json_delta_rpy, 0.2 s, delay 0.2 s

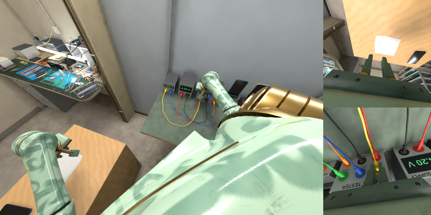R 343 -640 100, 22 -35 -91, 86 51 1, 10. L 503 206 143, 36 19 -91, -48 88 -1, 26. Base. Head -40 52. Camera 96 -50 661, 47 -40 -79, -64 -77 0

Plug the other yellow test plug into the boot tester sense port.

{"right": {"position": {"x": -0.4, "y": 0.4, "z": -0.1}, "rotation": {"roll": -0.1, "pitch": -0.2, "yaw": 0.1}, "grip": 0.22}}
